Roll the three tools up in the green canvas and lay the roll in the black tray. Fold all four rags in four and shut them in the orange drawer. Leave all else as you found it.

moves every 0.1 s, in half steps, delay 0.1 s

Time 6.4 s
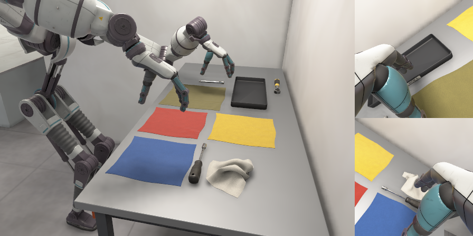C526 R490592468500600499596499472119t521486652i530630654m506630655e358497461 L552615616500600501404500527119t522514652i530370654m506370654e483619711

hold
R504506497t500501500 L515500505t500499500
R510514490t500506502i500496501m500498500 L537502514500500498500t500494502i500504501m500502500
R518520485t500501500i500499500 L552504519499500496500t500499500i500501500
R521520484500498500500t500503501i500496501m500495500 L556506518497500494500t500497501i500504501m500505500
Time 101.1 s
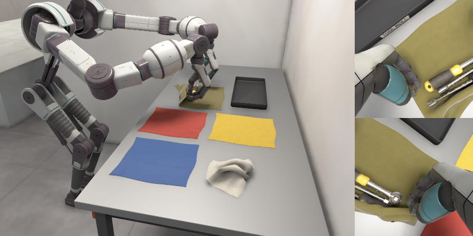C526 R518631581444582513580557480000t523557650i532567654m506565653e425598532 L534630641444582514420443519000t520443649i532432655m505436654e485575739

Lm499498500
Lt502489497i499508497m500504498
Lt504476491i499517493m501509496
Lt500510502i500499501m501501500
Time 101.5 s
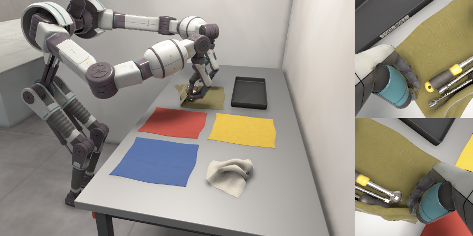C526 R518631581444582513580557480000t523557650i532567654m506565653e426597532 L534630641444582514421442519000t520446650i531434654m504435654e485575738

Lt500510503i499499501m501499501
Lt500507503
Lt500502501i499501500
Lt500499500
Lt500498500
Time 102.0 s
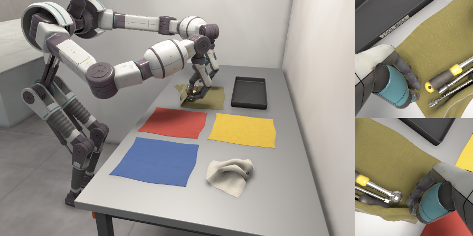C526 R519631581445582513580557480000t523557650i532567654m506565653e426597532 L534630641444582514421442519000t520453652i531434655m506435655e485575738

Li499501500m500501500
Rm500493496 Lt501498501
Lt501498501
Rt503523489 Lt501499500i499503499m500501500
Lt502486494i499511495m501505497
Lt504475489i499519491m501509495
Rt503523489 Lt503480492i499515494m501506497
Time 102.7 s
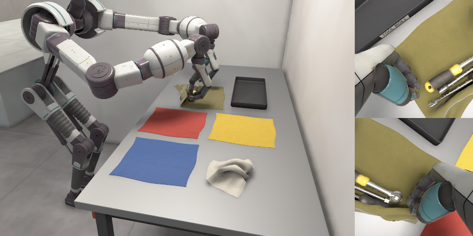C526 R519631581445582513580557480000t522558650i532567654m505565652e426597532 L534630641444582514421442519000t521449652i530436655m506437654e485575738

Ri497479491 Lt502489496i499509497m500502499
Lt501497499i499503499m500500501
Ri494481491m501493496 Lt500502500i501500500m499498501
Rt503521490i491488494m501492497
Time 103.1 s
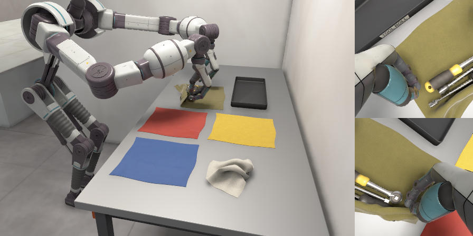C526 R519631581445582513580557480000t523561649i538560652m505565652e426597532 L534630641444582514421442519000t520448652i530436655m506438653e485575738

Ri493486493 Lm500499500
R500500498i497481491
Rt506520490i498479490m503490495 Lt501494498i499504498m500502499
Rm503489495 Lt503481493i499513494m500506497
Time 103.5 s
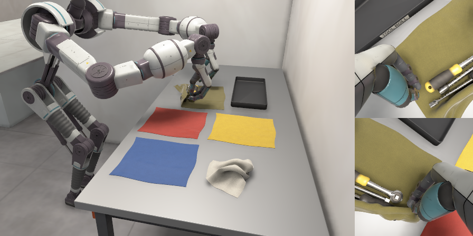C526 R519631581445582513580557480000t519562649i530566654m504567654e426597532 L534630641444582514421442519000t520451652i531436655m506437654e485575738

Ri499478490 Lt503477490i499515493m501507496
Ri495481491 Lt502486494i499509496m501504498
Lt501495498i498503499m500501500
Ri496480490 Lt500502501i498498501m500499501
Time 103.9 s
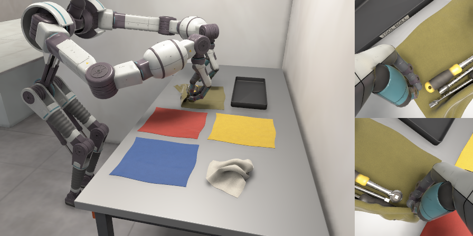C526 R518631580445582514580557480000t521562649i533565654m505568654e426597532 L534630641444582514421442519000t520447651i533438654m506439653e485575738

Ri493484492 Lt500503501i499498501m500498501
hold
Ri497480491 Lm500499500
Ri500477489
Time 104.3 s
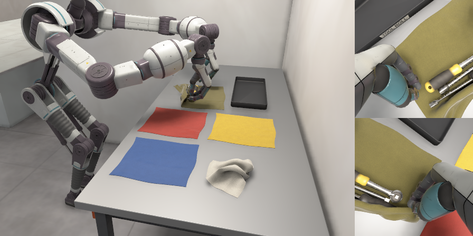C526 R518631580444582513580557480000t519563648i528567655m505568655e426597532 L534630641444582514421442519000t520450652i531435655m506437654e485575738

Rt506520490m502487494 Lt502488496i499508497m500504498
Ri496481491 Lt503476490i499517492m500508496
Lt504473487i498519490m501509495
Ri496481491 Lt503482492i497512494m501506497
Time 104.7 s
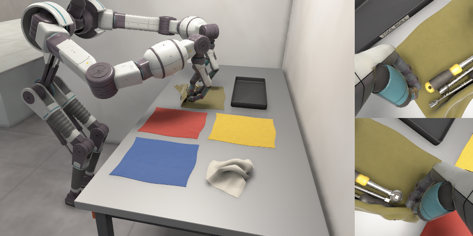C526 R518631581444582513580557480000t520563649i532563654m505568655e426597532 L534630641444582514421442519000t520447651i533438654m506438653e485575738

Ri498479490 Lt502492496i498505497m500503498
Ri497480490 Lt503499499i503503499m499502499
Lt501507502i500497502m499499501
Li500496502m500498501
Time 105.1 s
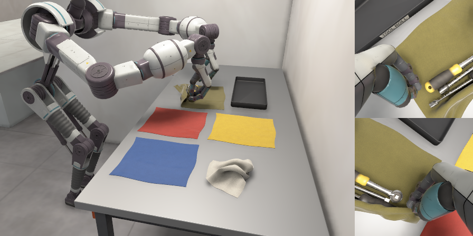C526 R518631580445582513580557480000t519563648i530564654m504569655e426597532 L534630641444582514421442519000t519445649i532438653m505437653e485575738

Lt500506501i500497501
Lt500503500
Lt501489496i499508497m501504498
Lt504476491i498517493m501509496
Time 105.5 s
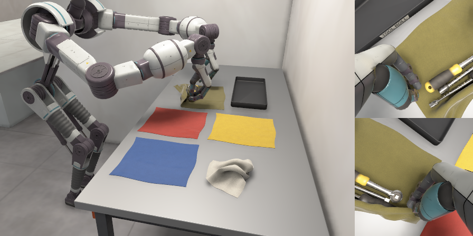C526 R518631580444582513580557480000t519563648i530564654m504569655e426597532 L534630641444582514421442519000t519452651i532434655m505435654e485575738

Lt504471487i498520490m501510494
Lt503480491i498513493m501507496
Lt503488495i501509496m500504498
Lt504496498i505506498m500502499
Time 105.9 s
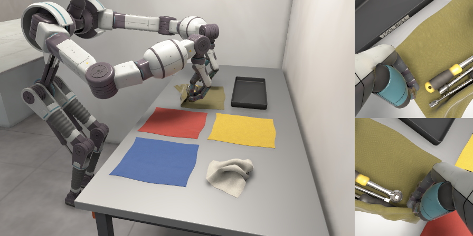C526 R518631580444582513580557480000t519563648i530564654m504569655e426597532 L534630641444582514421442519000t517445649i527437654m505437654e485575738

Lt500504501i498498501m500500501
Lt500508502i498496502m500498501
L488498502499500492500
L474496505495500485500i501498500
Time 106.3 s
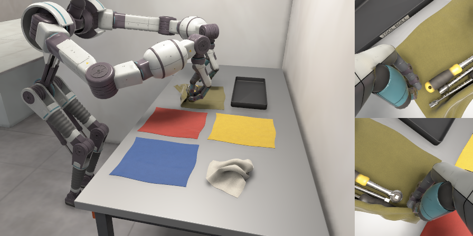C526 R518631580444582513580557480000t519563648i530564654m504569655e426597532 L534630641444582514421442519000t519447649i532436655m505436654e485575738

L465492506494500481500t500502501i500499500m500499500
L463492509494500481500t501503501i499496500m500496500e487494551
L463494507494500481500t501505502i499493501m501494501
L463496507494500481500i499494500m501494500
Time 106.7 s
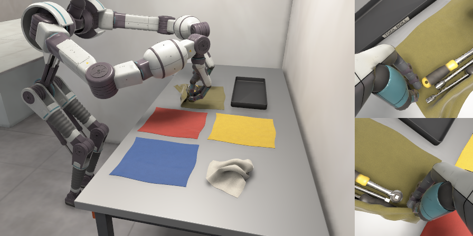C526 R518631581445582513580557480000t519563648i530564654m504569655e426597532 L528629642455589511414454521000t519453651i532433655m505434654e483574747

L463494507494500481500i499496500m500496500
L463494509494500481500
L465494508494500481500t501501500i499499500m500498500
L465496508494500481500i500499500
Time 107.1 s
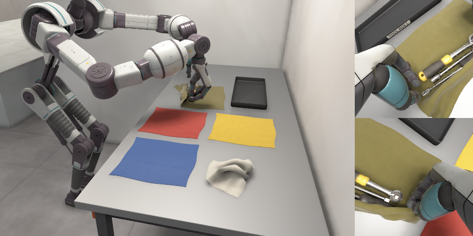C526 R519631580444582514580557480000t519563648i530564654m504569655e426597532 L521628644469595508408468523009t520457653i531427655m505428655e480574756

L463496507494500481500t501502501i500499500m500498500
L463496507494500481500t501501501m500499500e487496529
L463496507494500481500t500501501i499499500m500499500
L465496508496500480500
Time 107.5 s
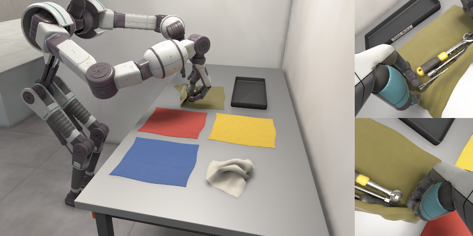C526 R518631580444582514580557480000t519563648i530564654m504569655e426597532 L514628645483598504404483524012t521458653i530426655m505426655e477575763

L463496507496500480500t500501500i500498500m500498500
L465496506495500483500
L474498505496500489500
hold
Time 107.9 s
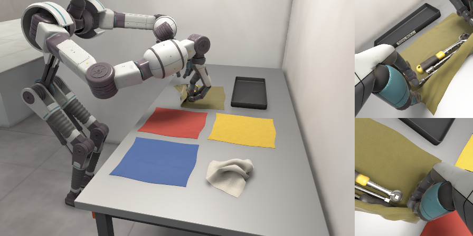C526 R518631580444582514580557480000t519563648i530564654m504569655e426597532 L508627646497600501403497524014t521459654i530425655m505424655e474576768

hold
hold
hold
hold
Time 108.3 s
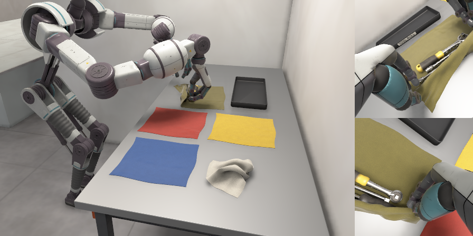C526 R519631580444582513580557480000t519563648i530564654m504569655e426597532 L506627646499600500403500524015t521459654i530424655m505424655e474576769

hold
Lt500503500i499497500m500501499
Lt500515502i498482503m501511490
Lt500533502i496464502m502522468
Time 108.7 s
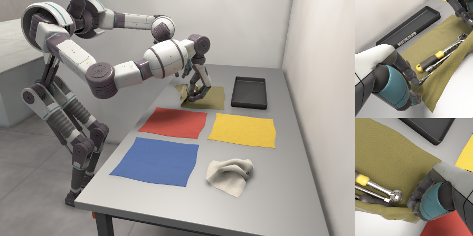C526 R518631580444582513580557480000t519563648i530564654m504569655e426597532 L506626646499600500403499524017t521461654i530422655m505425654e474576769

Lt501543500i494460499m502519452
Lt501539496i494466494m502508453
Li496481495
hold
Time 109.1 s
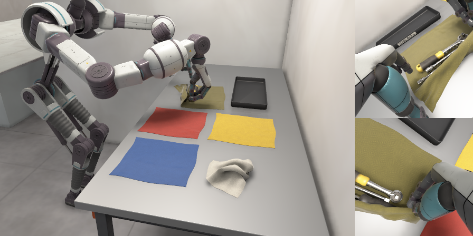C526 R518631580444582513580557480000t519563648i530564654m504569655e426597532 L506626646499600500403499524076t522508654i523376654m508446599e474576769

Lm500500497
hold
Lt499495502i499505502
L498502500t499497501i499503501
L498506500t500494501i500506501
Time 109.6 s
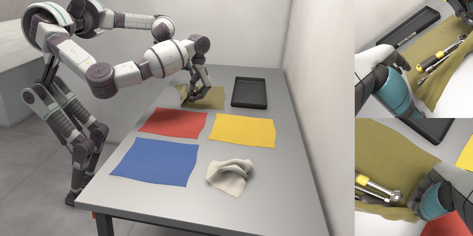C526 R518631580444582513580557480000t519563648i530564654m504569655e426597532 L506626646499600500403499524084t522513652i522372653m508446593e474576769

Lt500495501i500507502
L500506500t500498500i500503500
L498504500t500497500i500504500
L498506500t500496501i500503501
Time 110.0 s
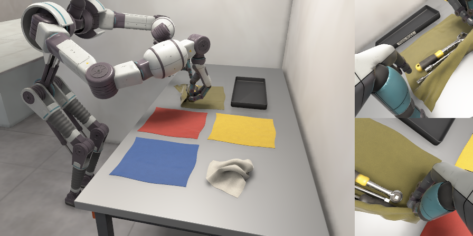C526 R518631580444582513580557480000t519563648i530564654m504569655e426597532 L506627646499600500403499524074t521506653i521379655m508446593e474577769

L498504500t500484502i500514502m500500497
L498506500t500498500i500503500m500499500
L498506500t500499499i500502499m500500501
L498506500t500502498i500496498
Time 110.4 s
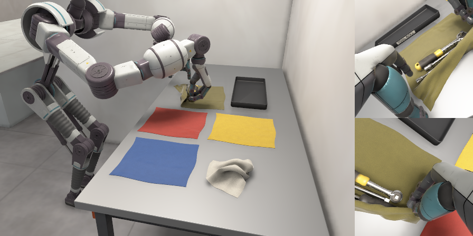C526 R518631580444582513580557480000t519563648i530564654m504569655e426597532 L506628647499600500403499524058t521496655i521389656m508446591e474577769

L498504500t500496499i500503499
L498506500
L498506500t500494500i500505500
L498506500t500493500i500506500
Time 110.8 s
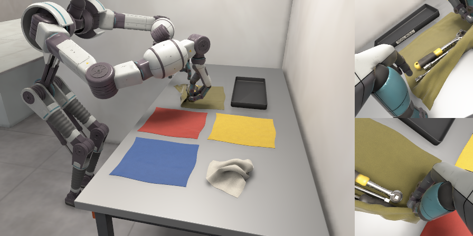C526 R518631580444582513580557480000t519563648i530564654m504569655e426597532 L505630647499600500403499524058t521496653i521389655m508446593e474578769

L498504500t500491500
L498504500t500495500i500506500
L498504500t500496500i500505500
L498506500t500495500i500506500
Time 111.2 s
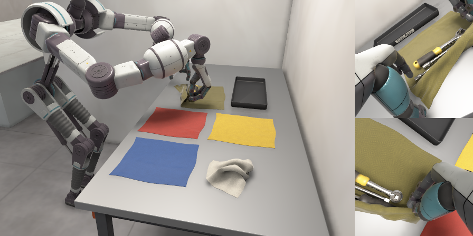C526 R518631580444582513580557480000t519563648i530564654m504569655e426597532 L505631647499600500403499524047t522488653i521395655m508446593e473579769

L498506500t500492500i500507500e500496500
L498504500t500490500
L498502500t500490500i500505500
L498506500t500492500i500506500
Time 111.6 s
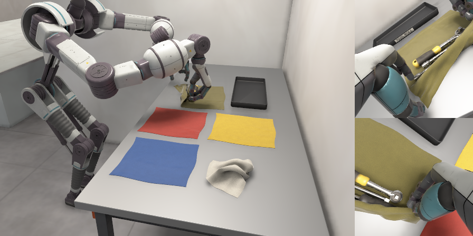C526 R519631580444582513580557480000t519563648i530564654m504569655e426597532 L505632647499600500403499524035t522480653i521403655m508446593e473578769

L498506500t500493500i501508500
L498506500t500498500i501505500
Lt500498500i501505500
hold
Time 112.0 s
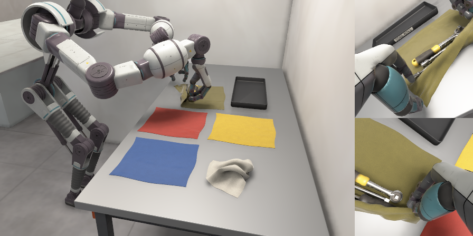C526 R518631580444582513580557480000t519563648i530564654m504569655e426597532 L504633647499600500403499524023t521471653i522411655m508446593e473579769

Lt501488498i501513498m500500497
Lt500499500i500501500m500499500
Lt500495499i500505499m500500499
Lt499504501i499496501m500500502
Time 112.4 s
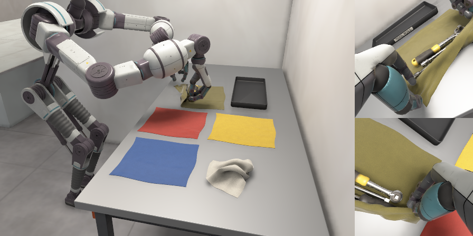C526 R518631580444582513580557480000t519563648i530564654m504569655e426597532 L504633647499600500403499524012t522465652i523419654m508446591e473579769

hold
Lm500500501
Lt500502500
hold
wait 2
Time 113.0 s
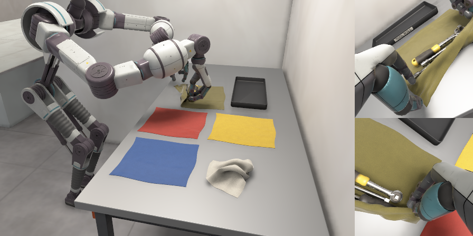C526 R518631580444582513580557480000t519563648i530564654m504569655e426597532 L504633647499600500403499524019t521469653i523415655m509446593e473579769

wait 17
R498500502 L500506498500500498500
R494500503500500498500 L501512496499500496500t500498500i500501500
R492500503 L501516496499500496500t500497500i500503500m500500499
R492500503499500496500 L502514498499500496500t500499500i500501500m500499500
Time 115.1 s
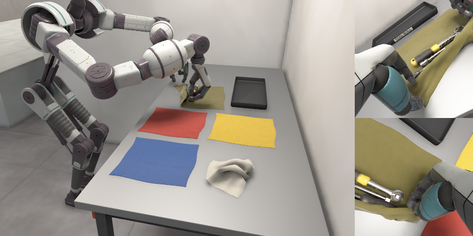C526 R518631581445583513580556480000t519563648i530564654m504569655e426597532 L504634646501600500403501524018t521469653i523416655m509446593e473580769

R492498503499500496500 L502514498499500496500t500498500i500502500m500500499
R492498503499500496500 L502514498499500496500t500499500i500501500m500500501
R494498503 L500512498499500496500t500498500i500503500m500501500
R494500503500500498500 L500510498t500499500i500501500m500500501
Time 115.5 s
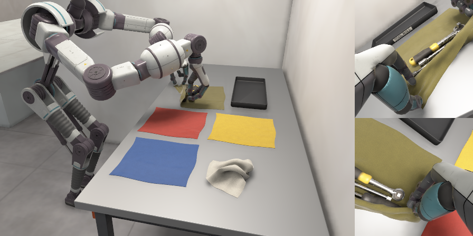C526 R516631582447584513582554480000t519563648i530564654m504569655e424598531 L505637646503600499403504524015t521467653i523418655m509446593e473582769

R494500503499500496500 L500510498
R492500503 L500510500i500499500
R492500503499500496500 L500510500
R492500503 L500510500
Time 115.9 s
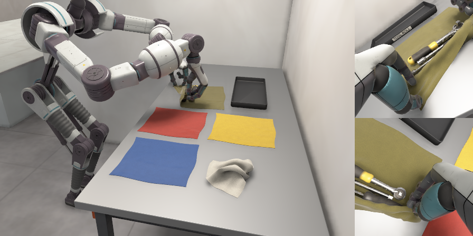C526 R515631582449585513583552480000t519563648i530564654m504569655e422599530 L505639646504600499403504524014t522466653i523418655m509446593e473583769

R492500503500500498500 L500508500
R494500503500500498500 L500510500t500501500
R496502503500500498500
hold
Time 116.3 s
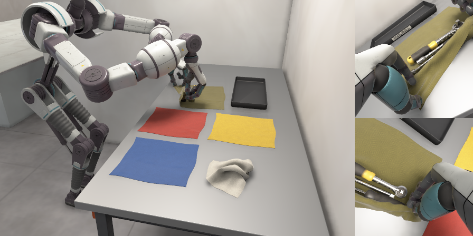C526 R514631583451586512584550479000t519563648i530564654m504569655e421600528 L505640646504600499403504524013t521465653i523418655m509446593e472584769

L500510500500500498500
R502500500 Le500498502
Lt501501501
R502500500 Lt501502501
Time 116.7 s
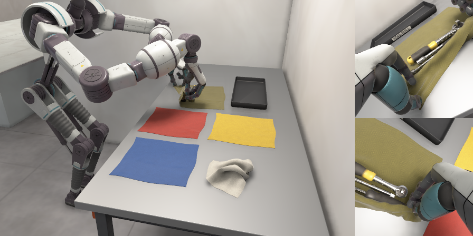C526 R514631583451586512584550479000t519563648i530564654m504569655e421600528 L505640646505600499403505524013t521466653i523418655m509446593e472584769

hold
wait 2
R504502499
Lt502503501
hold
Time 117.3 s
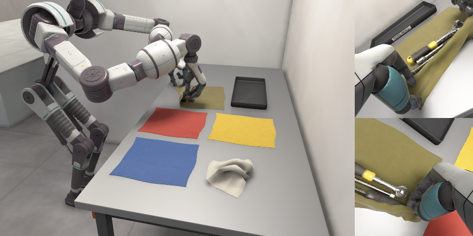C526 R514631583451586512584550479000t519563648i530564654m504569655e421600528 L505640646504600499403505524013t521465653i523418655m509446593e473583769

hold
Li500501500
Lt501499500i500503499m500500499
L502510500t501494499i501507499m500500497
Lt501490498i501510498m500501496
Lt501490498i501509498m500500496
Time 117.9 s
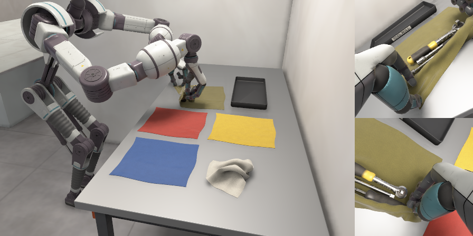C526 R514631583451586512584550479000t519563648i530564654m504569655e421600528 L505640646504600499403505524008t521462652i524423654m509446591e473583769

Lt501493498i501507498m500500496
Lt500497500i500503500m500500496
Lt500502501i500499501m500500496
Li500497501m500500496
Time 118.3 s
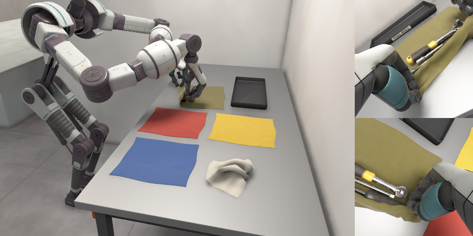C526 R514631583451586512584550479000t519563648i530564654m504569655e421600528 L505640645505600499403505524000t522453650i525430653m509446586e473583768

Lt500503502m500500496
Lm500499498
Lt500501501i500502500m500499499
Lt499500500i500503500m500499498
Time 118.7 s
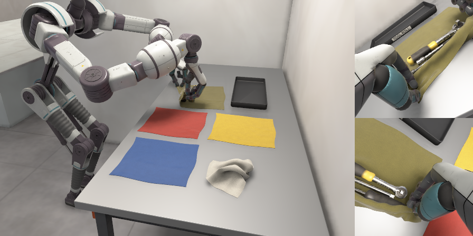C526 R514631583451586512584550479000t519563648i530564654m504569655e421600528 L505640645505600499403505524000t522453651i525428653m509445582e473583768

Lt500496499i500507499
L502506502t500496499i501506498
Lt501495499i501506498m500500499
L504506499m500500499
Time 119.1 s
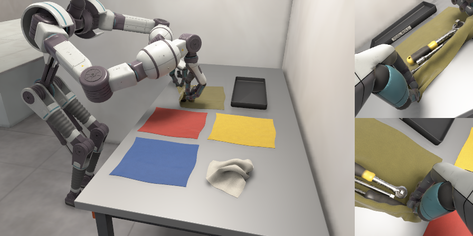C526 R514631583451586512584550479000t519563648i530564654m504569655e421600528 L505640646505600499403505524000t522451651i525433653m509444580e473583769

hold
Lt500496499
hold
hold
Li501505499
hold
Lt501496499
Lt501495499
Li501505498
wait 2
